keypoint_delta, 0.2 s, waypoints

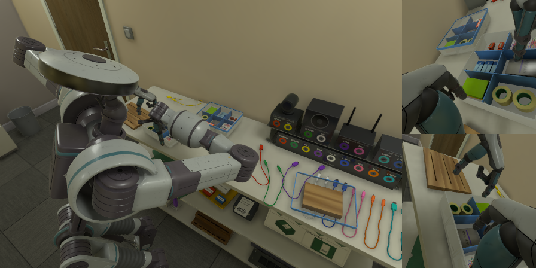R -261 875 1035, 0 100 0, -17 0 99, 85, tips 21 -14 152, 22 129 153, 9 54 93. L -362 870 1246, -7 100 -1, -99 -7 -14, 72, tips 21 5 153, 21 -121 155, 9 -54 93. Base. Camera 943, -3 65 76, 100 5 0

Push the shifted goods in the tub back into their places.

R501519496499501505500501496t500500500i500500500m500500500 L501505501499497499490501497t500500500i500505501m500500500 B500500500
